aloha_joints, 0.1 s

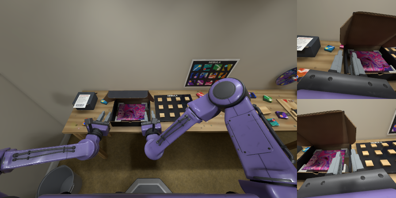R joints 101 4 44 120 -30 117 95, 479 -4 126, 97 10 -23, 12 -99 7, 28. L joints 76 76 57 136 -58 73 89, 478 237 126, 97 -9 -23, -11 -99 -7, 26. Torso joints 768. Base. Head 0 50. Camera 128 1 680, 64 0 -77, 0 -100 0
[1.331, 1.319, 1.002, 2.368, -1.005, 1.278, 1.559, 0.28, 1.755, 0.067, 0.761, 2.086, -0.522, 2.045, 1.653, 0.30, 0.768, 0.000, 0.000, 0.000, -0.002, 0.873]

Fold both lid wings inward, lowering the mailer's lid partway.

[1.507, 1.537, 1.036, 2.370, -0.640, 0.702, 1.428, 0.28, 1.907, 0.351, 0.740, 2.230, -0.446, 1.563, 1.626, 0.30, 0.768, 0.000, 0.000, 0.000, -0.002, 0.873]
